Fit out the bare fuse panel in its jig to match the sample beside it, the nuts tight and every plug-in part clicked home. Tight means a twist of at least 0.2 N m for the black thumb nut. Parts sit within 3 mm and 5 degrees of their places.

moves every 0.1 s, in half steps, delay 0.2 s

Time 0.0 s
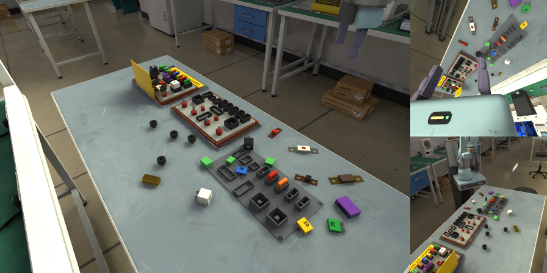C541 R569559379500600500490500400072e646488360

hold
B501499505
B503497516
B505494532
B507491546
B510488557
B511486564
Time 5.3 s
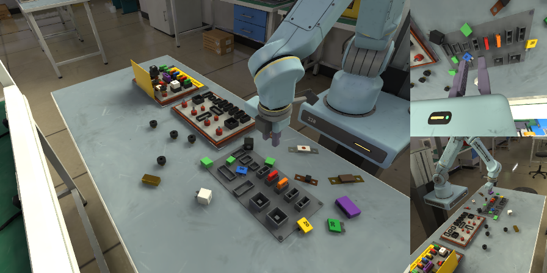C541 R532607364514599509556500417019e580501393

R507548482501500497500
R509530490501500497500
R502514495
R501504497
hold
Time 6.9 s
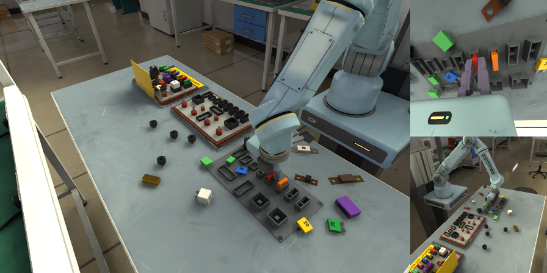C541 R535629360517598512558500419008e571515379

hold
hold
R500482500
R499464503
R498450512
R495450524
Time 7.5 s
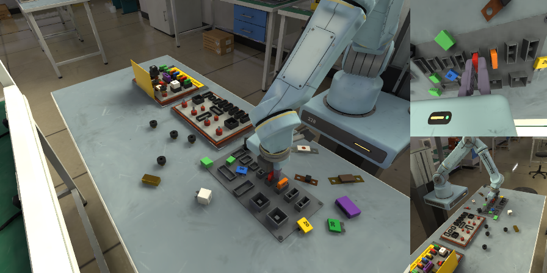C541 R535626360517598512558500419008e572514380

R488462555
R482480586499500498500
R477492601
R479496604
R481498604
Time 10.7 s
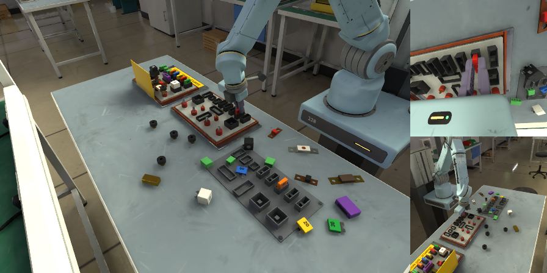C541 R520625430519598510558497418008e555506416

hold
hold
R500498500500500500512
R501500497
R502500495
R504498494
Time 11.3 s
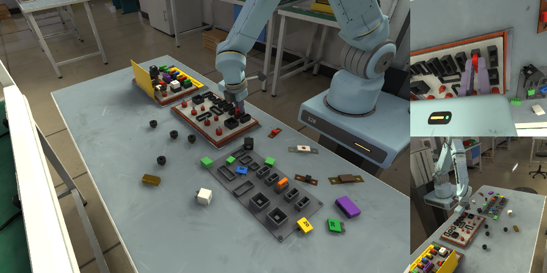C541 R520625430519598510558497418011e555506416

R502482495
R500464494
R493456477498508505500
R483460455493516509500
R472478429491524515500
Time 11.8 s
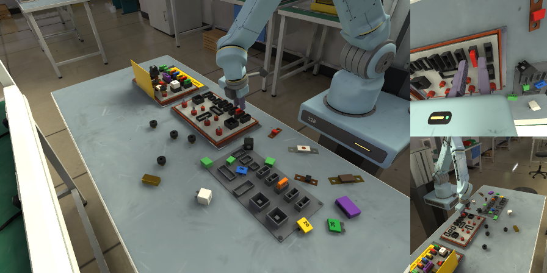C541 R521619427518598509557497418020e558504416

R466496410491530519518
R464508398491532521500
R461510397491532521500
R460512400492534523500
R460512400495534524500
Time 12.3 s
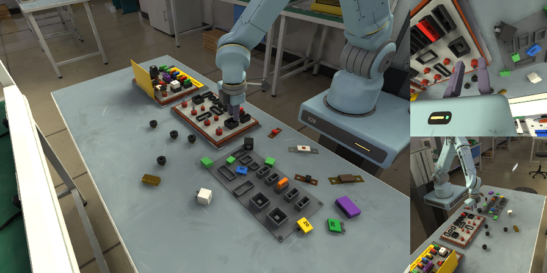C541 R512616405503600499535498406032e564502410

R459512398495534524500
R461512397497534523500
R461510402499534524500e532546400
R461510402502534525500
R462512403504534524500
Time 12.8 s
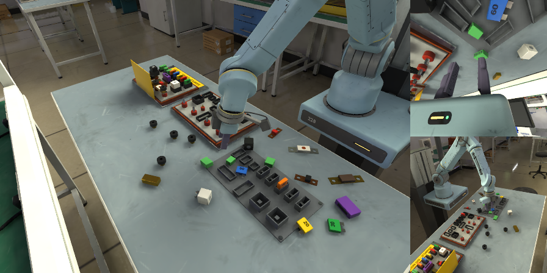C541 R501619377481598498503498400038e567509391

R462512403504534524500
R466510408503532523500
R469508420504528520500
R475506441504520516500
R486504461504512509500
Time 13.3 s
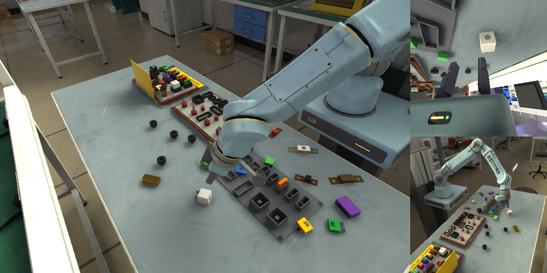C541 R491622351461591511472499404038e578529362

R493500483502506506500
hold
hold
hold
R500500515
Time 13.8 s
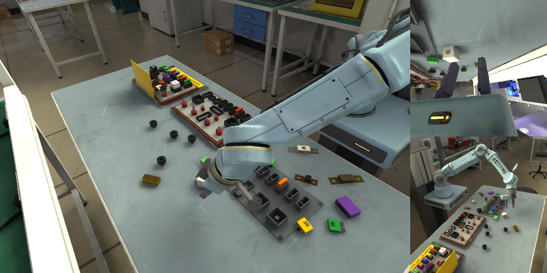C541 R488623344456588517464500407038e582541353

R498500531
R498500546499500498500
R496502554
R497500549
R501500532
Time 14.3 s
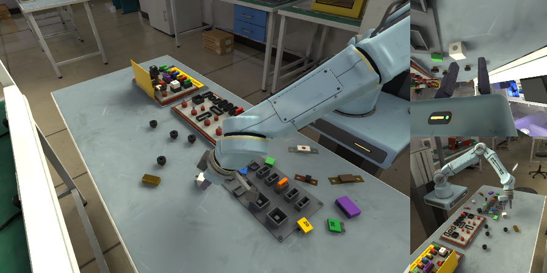C541 R488623351457589516464499407038e581538355

R500500515
hold
R500500500
hold
R500502500
R500518500500498500500
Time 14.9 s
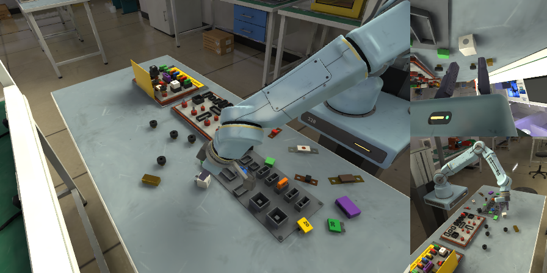C541 R488623357457589516464500407038e579534358

R500532500501496502500
R500536500
R501534497
R500530500
R500526500500500500462
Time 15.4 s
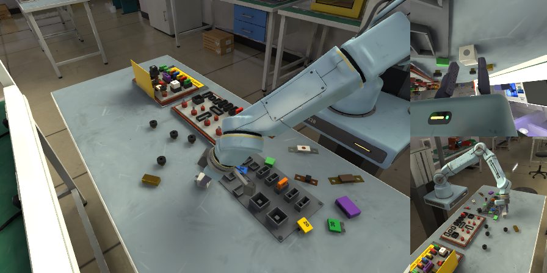C541 R488630357456588516466500406038e578537357

R502514504
R502504506
hold
R501500502
hold
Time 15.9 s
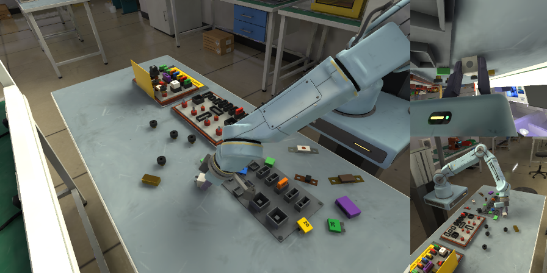C541 R488634358456588516466500406027e576540356

hold
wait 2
R500482500
R502464504499500498500
R507452517495504487500
R513454536492510475500
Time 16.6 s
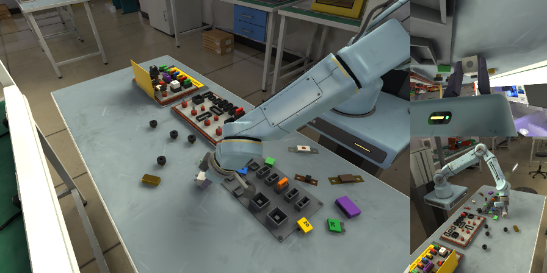C541 R488631358456588516466500406027e577539356

R520466557484516463500
R528480566478518453500
R530484572474520448500
R530484572472522449500e434470586
R530486572470520450500
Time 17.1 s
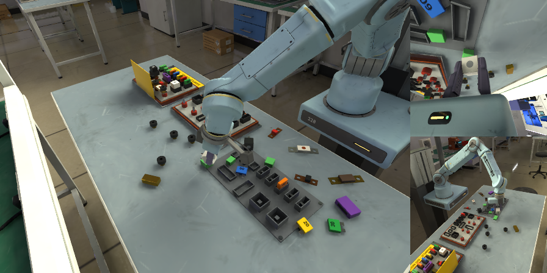C541 R493622371487599506454499411027e568525371

R529486570469520452500
R528482571467522453500
R527482569465520454500
R528482571462520455500
R527480569461522458500
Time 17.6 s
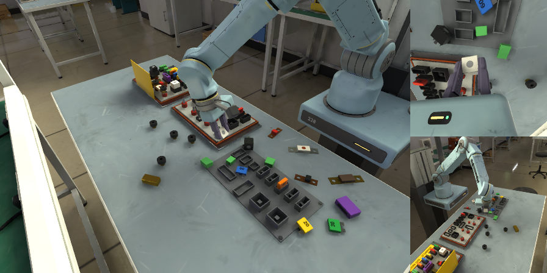C541 R501617391529592476437500423027e552519395

R525478570459522459500
R522480569458520461500
R519492561460518467500
R515504552467516473500
R509518531480510483500
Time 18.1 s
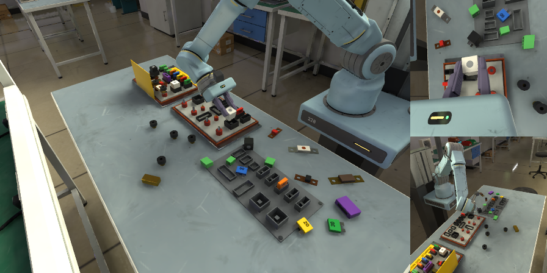C541 R508612409550561438422499437027e538521422

R505524511
R503518501
hold
hold
hold
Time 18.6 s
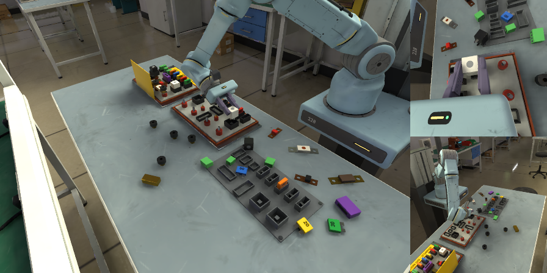C541 R510616415551547428419500442027e532528434

R496504500499500498500
R493510499497500499500
R495518498
R499522498
R500524500
R500524500
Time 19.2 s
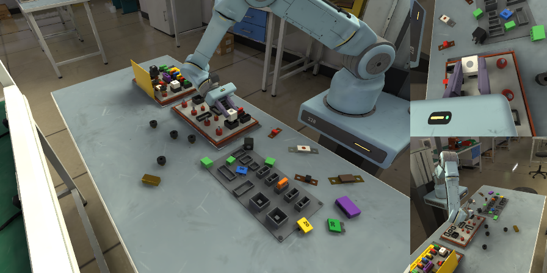C541 R509619415552546428419500442027e530530434

R500522500
R500524500500500500500
R500522500
hold
R500504500
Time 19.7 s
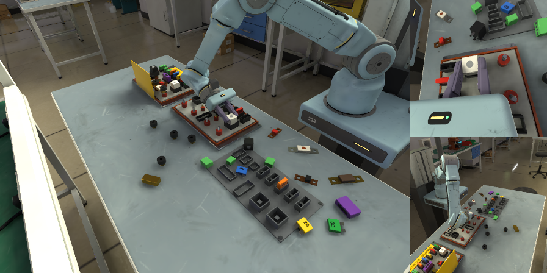C541 R509624415552545427419500442027e528534434

R500498500
R500496500
hold
hold
R497498499500500500512
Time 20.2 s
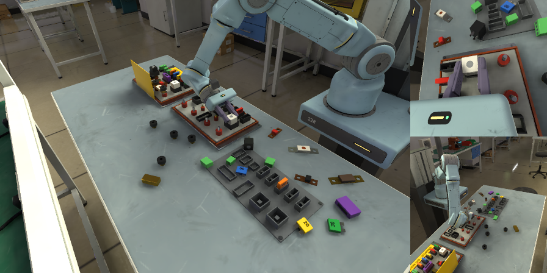C541 R509623415552546428419500442027e528534434

R497500499
R495500498
R494498496
R497484497
R501468497
R510456487506494504500
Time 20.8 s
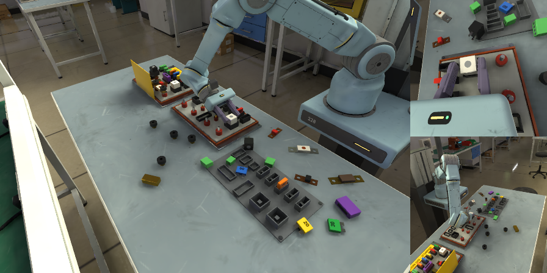C541 R508623414552546428419500442039e528534434

R518456471513484510500
R528472447522472517500e542452424
R537494434527462523500e550458401
R541506422529458529500
R542512419529456533497
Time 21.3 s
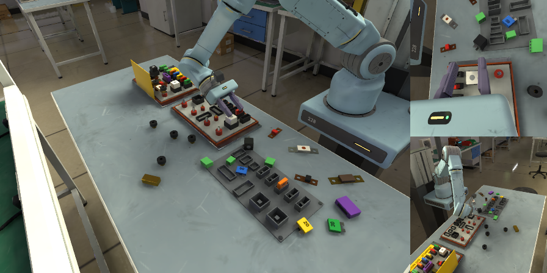C541 R511614408556556439426500433039e536524425

R541514418527454539500
R541514418525454539500
R539514418522456541500
R537512417518456542500
R538512415514458544500
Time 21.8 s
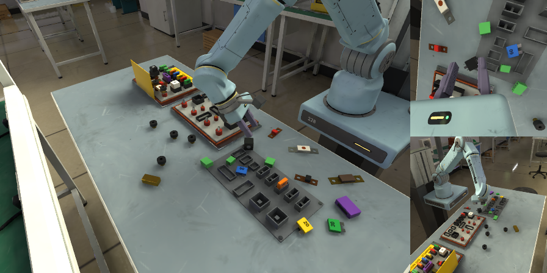C541 R523617385549585481460502408039e555514398

R537512413510458546500
R534510412506456545500
R536508409502456547500
R535508407498458546500
R535508407495456545500
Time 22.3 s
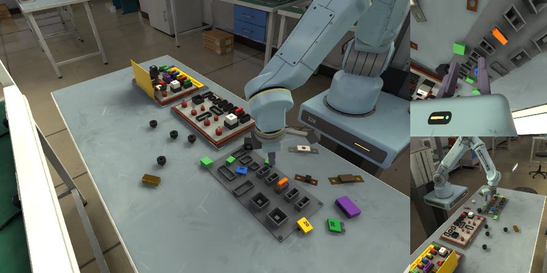C541 R533620362512599506500506400036e579509381

R535508407493458544500
R537508406488460544500
R534510412485462541500
R528514427485468532500
R517520454491480521500
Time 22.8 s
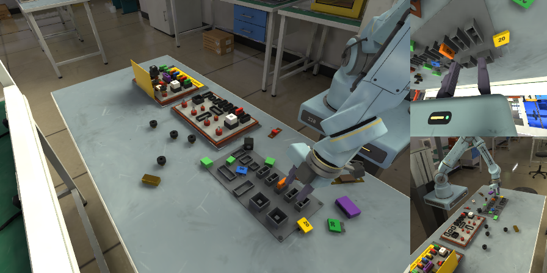C541 R543622336468595496537508407036e604512369

R506522478496490510500
R501516493
R498506501
hold
hold
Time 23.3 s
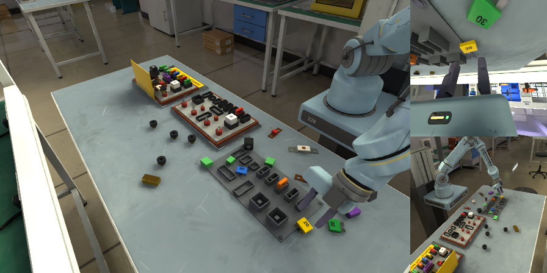C541 R548627324454587482551509414036e613517362

R496490506501500497483
R494480516503498492500
R488480538507496482500
R480486561512496471500
R475490575516496465500e405464562
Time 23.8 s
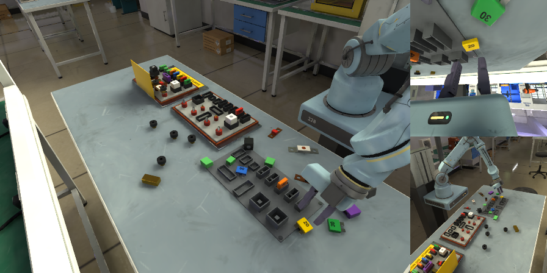C541 R547625326457588482552508415027e611515364

R477492579517494463500e412476559
R479494574517494463500
R480496565515496468500
R487498547511498476500
R492498532506498484500
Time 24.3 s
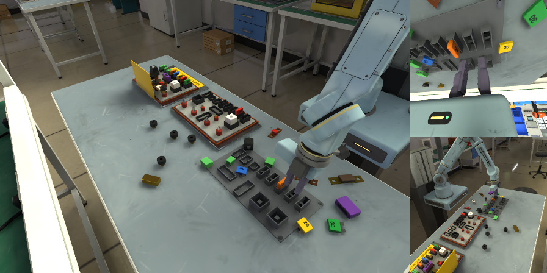C541 R541622345487599494557503418019e587507380

R496498517503498492500
hold
hold
hold
hold
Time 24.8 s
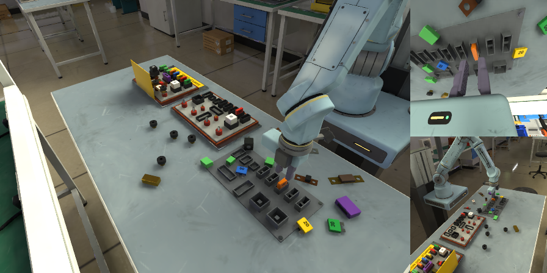C541 R539621353500600500559500419019e580506384

R499518498502502499500
R499536498
R498538496500502500500
R500530500500502500481
R499518503
R496506506
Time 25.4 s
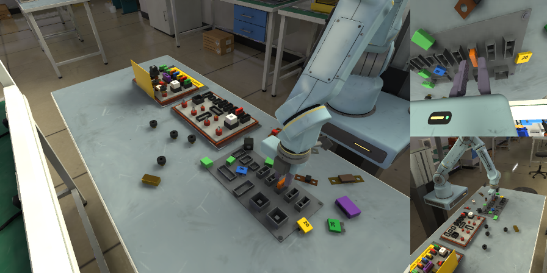C541 R539627352500600500558500418019e578510381

hold
hold
hold
hold
hold
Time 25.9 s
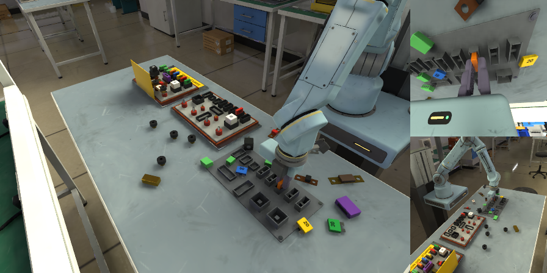C541 R538629353500600501558500418008e576511380

hold
R500482500
R499464503
R498450510
R492446523
R481458553
R471476581
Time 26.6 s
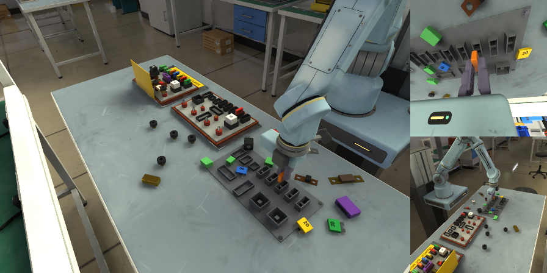C541 R538621354500600500558500418008e579507384

R468488594
R468490600
R468490598
R466490599
R466490601
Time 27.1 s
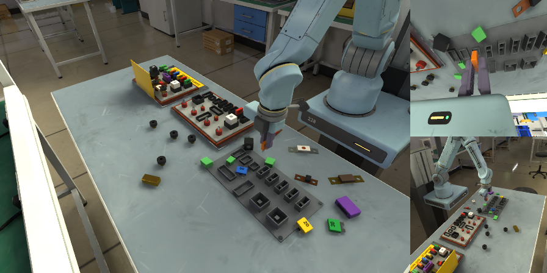C541 R530615378500600500558500418008e576500398

R468490598
R466490599
R466490599
R468490598
R466490599500498500500
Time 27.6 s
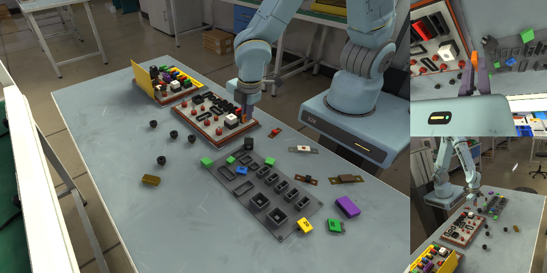C541 R521612405500600500558500418008e571497413

R468490598
R468492598
R466492599e477508538
R468496594
R476518573
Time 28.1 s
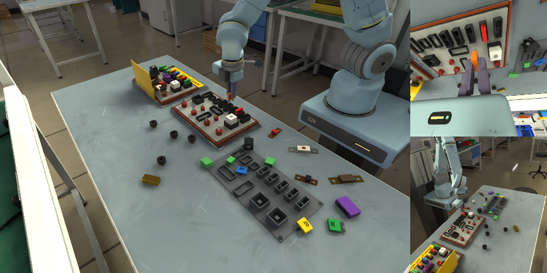C541 R512610433500600500558500419008e566497427

R483540553
R490542524
R497532508500500500500
R500518500
hold
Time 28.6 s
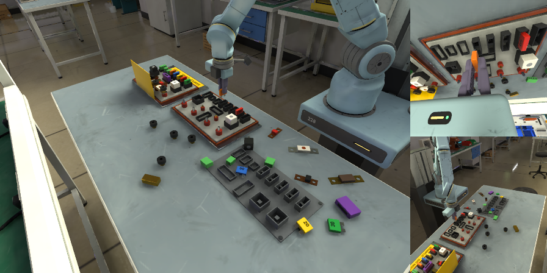C541 R507617448500600500558499419008e557502434

hold
hold
R499506498
R499510498497502499500
R499516498
R500520500
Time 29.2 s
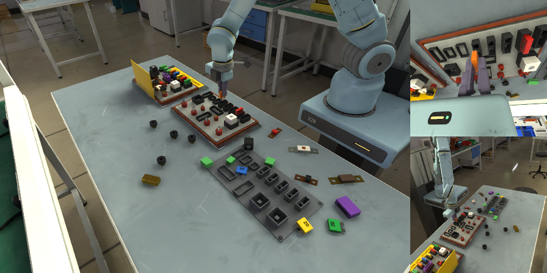C541 R507619447500600500558499419008e555503434

R499522498
R500522500
R500522500
R500522500
R500520500
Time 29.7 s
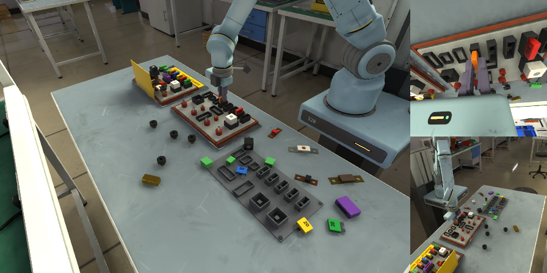C541 R506624447501600499558498418008e552506435

hold
R503502501
R501498502500500500500
R501496502
hold
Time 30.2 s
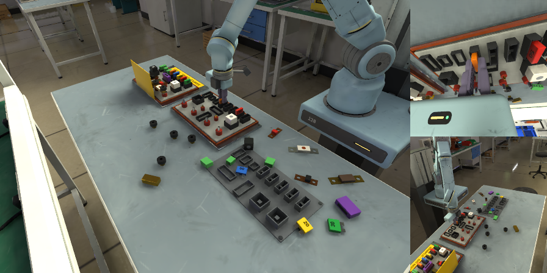C541 R506626447501600499558499418008e551507435

hold
R502498499500500500512
R501498497
R502500495
R504498494
R503484497
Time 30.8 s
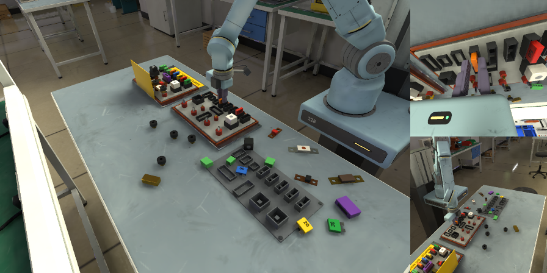C541 R506625447501600498558498418019e551507436

R503466497502498499500
R507456482506492493500
R516456461511484485500
R526474439520476476500
R533492423530468472500
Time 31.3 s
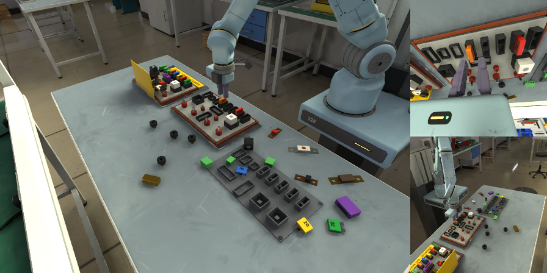C541 R508618443504600501561499421020e555503433

R536502411533462471500
R536506411535462470518
R534508412539462473500
R534508410542462476500
R534506410542462480500
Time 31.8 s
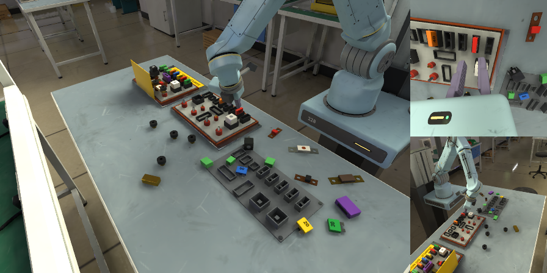C541 R517616422524591535583499444027e558506409

R533506413542462482500e530552390
R529508419539464486500e532556395
R524512429535470490500
R516518454524480494500
R507524480512490497500
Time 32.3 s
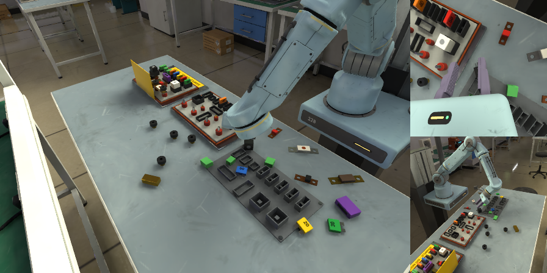C541 R526618398518566573597500476038e565519380

R502516495
hold
R500500500
hold
R498502501
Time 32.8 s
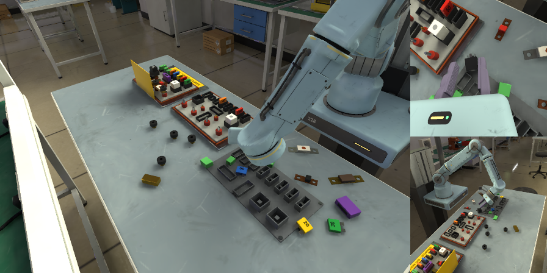C541 R528621393514559580599500483038e567526371

R498516501499496498500
R497530503499492498500
R497534503
R498530501
R500528500
R500524500500498500462
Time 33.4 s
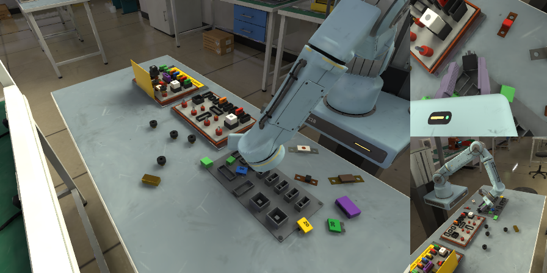C541 R527627394511559580599499486038e565529369

R496514500
R494504500
hold
R498500501
hold
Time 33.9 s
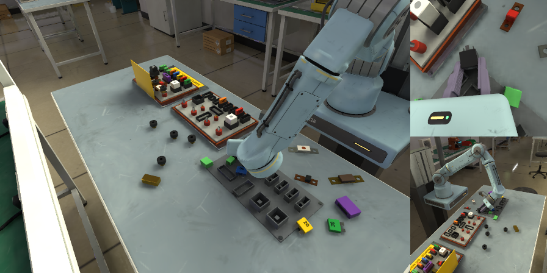C541 R526632394511559580599499487027e563533368

hold
R499482498
R500462500
R500448500
R500442500
R500438500
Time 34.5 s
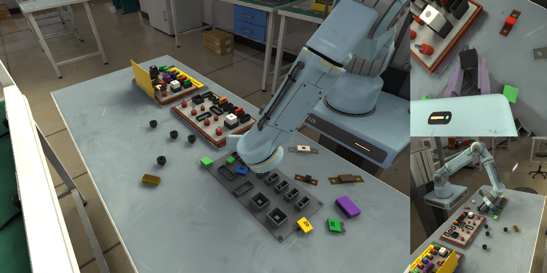C541 R526626394511559580599499487027e565530369

R498438505496502502500
R487452525484510503500
R474468548467520505500
R464486563456526510500
R458498570449528513500
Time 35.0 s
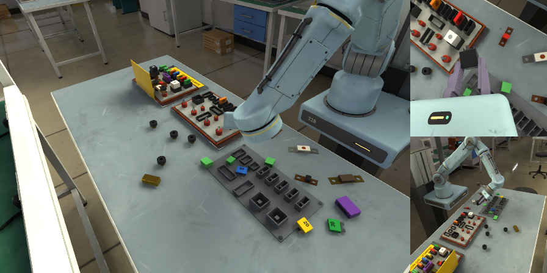C541 R524611397514566574598499482027e569518378

R454506571446528516500
R452506572448530520500
R451502570451530523500
R453502568452528525500
R453500568454526526500e491482593
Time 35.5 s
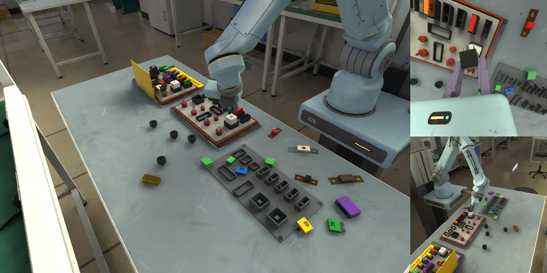C541 R512611417516594530590499457027e561506405

R451500568455526528500e493490581
R452500566458526529500e492496575
R455500564462526529500e491500571
R457498562465524530500e493502570
R456498560467522531500e492506573
